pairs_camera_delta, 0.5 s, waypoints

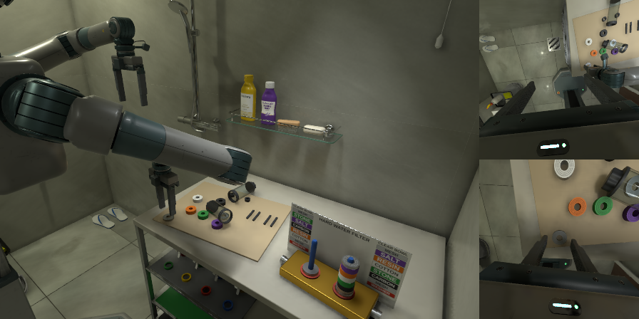R -287 194 1083, -1 91 41, 75 28 -60, 60. L -422 -234 1082, -1 91 41, 82 24 -52, 128. Base. Camera 678, 1 -91 -41

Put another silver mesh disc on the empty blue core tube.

R: position x=+2 y=+31 z=+13 | L: position x=+0 y=+0 z=+0 | base forward=+0 left=+0 turn_left=+0.0
